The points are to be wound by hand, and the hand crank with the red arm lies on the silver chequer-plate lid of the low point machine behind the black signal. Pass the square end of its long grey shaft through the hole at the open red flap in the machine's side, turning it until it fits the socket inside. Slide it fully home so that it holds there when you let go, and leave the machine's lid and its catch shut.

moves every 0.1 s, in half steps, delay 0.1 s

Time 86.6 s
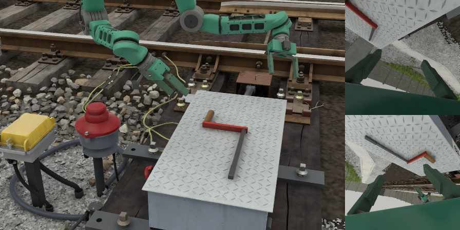C528 R507661596568573507454535581104e425619678 L616675666497566425595525518104e524632729

hold
hold
hold
hold
R507508503496494503500 L499504490501510492500
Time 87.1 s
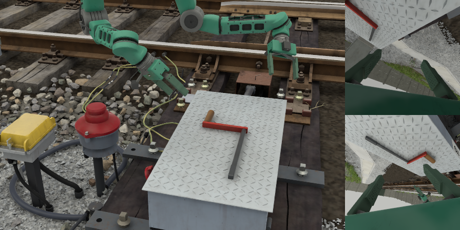C528 R506661596567574507454535581104e424619678 L615676666497566425595525518104e524632729

R509518507490488503493 L495510477501522482493
R518532512481476507500 L487520455503542463500
R524544515473468510486 L483524438505558449486
R531550518467460511500 L477530427503570441500
R533554519465456511480 L474532421503574437480
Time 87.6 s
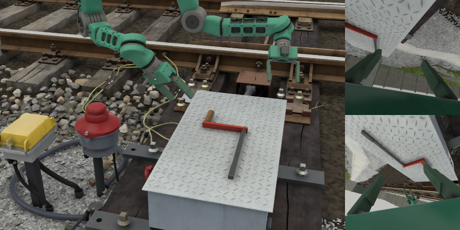C528 R510667598562578508439542567103e423621675 L613680657492570429599499489102e526633729

R533550519465454511500 L469532424501576437500
R532550524465454511485 L465530424501578435487
R530548524465454509500 L463530427499578437500
R530548524463452510492 L461528427497580440491
R530544524465452509500 L457528430495580442500
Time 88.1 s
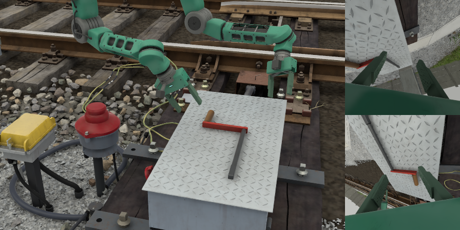C528 R518681604552586505416550520073e419624668 L604688637486576437554453430073e531634725

R532542526465450507491 L455526428495582440491
R532538528465450507500 L451526428495582442500
R530536528464450505491 L449522431494582444491
R533536530464448505500 L445522431492584445500
R533534530464448505491 L444522434492584445491
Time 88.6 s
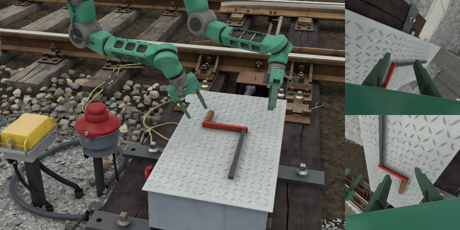C528 R526690611546589499415543469057e417627662 L592694620483582445473442423057e534634719

R533532532464448505500 L440522434492584445500
R533528533464448505500 L438520436490582447500
R534528535464446503500 L434518439490584449500
R534524537464446503500 L433518443490584449500
R532522540466446503500 L433512443488584449500
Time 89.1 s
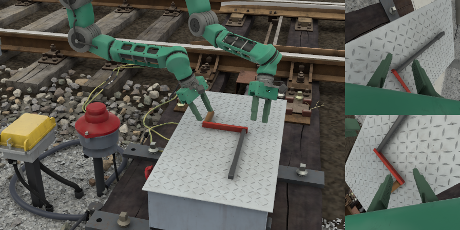C528 R534697619544589491439523424050e418629656 L577699604484585450411466470050e535633713

R530520540468448503500 L432514447489580453500
R528518536472454500500 L437512455490570459500
R522512529476464500500 L448508463493558467500
R515508522484474500500 L464506477495540477500
R510504515490484499500 L478504485496526486500
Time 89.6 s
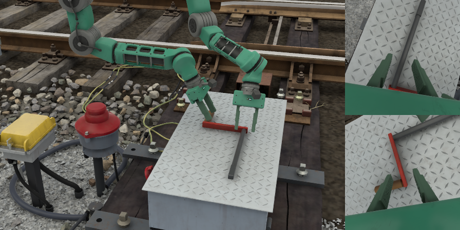C528 R540701626547588487467504406050e419630653 L564701594485587453402495521050e534633709

R507502507
R503502504498498500500
L500498500500500500500
hold
hold
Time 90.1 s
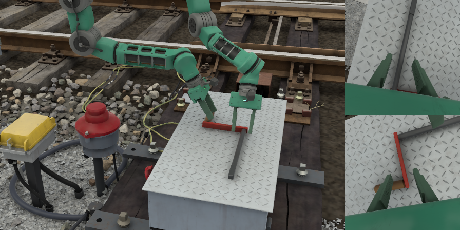C528 R541701628547587487472501404050e419630652 L562701593485587453404499528050e533633708

hold
R506512497500500500493 L499514492500500500494
R513528494500500500484 L496528484500500500488
R523544491 L492544475
R529550490500500500479 L492550471500500500483
R527550490 L492550473
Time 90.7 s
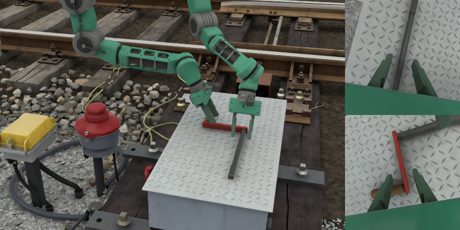C528 R545709627547587487472501404040e424632651 L561709589485587453404499528042e535631703

R523544493500500500488 L493544477500500500491
R516532496 L494532485
R510520499 L495522491
R504510499
L500504498
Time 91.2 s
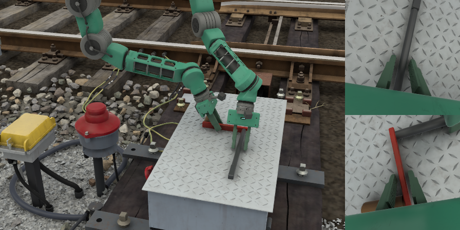C528 R548716626547587487472501404028e429633650 L560716585485587453404499528033e536630698

hold
R500500498500500500472 L498504500500500500468
hold
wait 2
R500500500
hold
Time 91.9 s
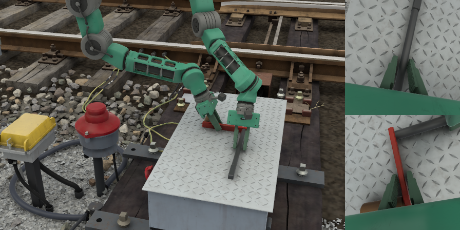C528 R549716625547587487472501404014e430633650 L560716585485587453404499528018e536629698

hold
hold
hold
hold
hold
